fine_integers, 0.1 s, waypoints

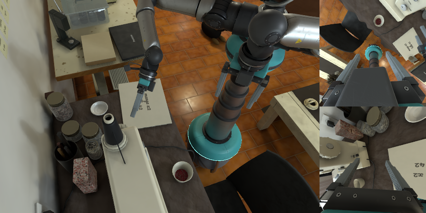R 423 -340 145, 67 -3 -74, -72 -28 -63, 80. L 401 -16 395, 0 0 -100, 0 -100 0, 80. Camera 844 -44 895, -53 -24 -82, -44 90 2
42303,-33985,14525,-20760,15735,-8169,8000,40070,-1647,39514,31410,12,-13,8000

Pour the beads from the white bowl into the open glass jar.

43452,-30883,11786,-21559,10414,-9674,8000,40049,-1664,39531,31416,6,-10,8000
